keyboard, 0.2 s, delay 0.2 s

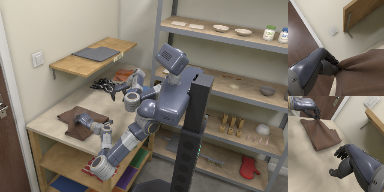R -113 903 1469, -9 100 0, -100 -9 -5, 50, tips 15 14 125, 21 79 126, 4 79 125, -13 80 122, -27 82 110. L -343 944 1251, -67 59 44, 50 81 -31, 0, tips 11 -40 124, 22 -49 125, 3 -53 127, -13 -47 122, -28 -49 109. Base. Camera 1837, 4 50 86, 100 -7 0

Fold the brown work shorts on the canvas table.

R> x1 L> a1 f1 i1 j1
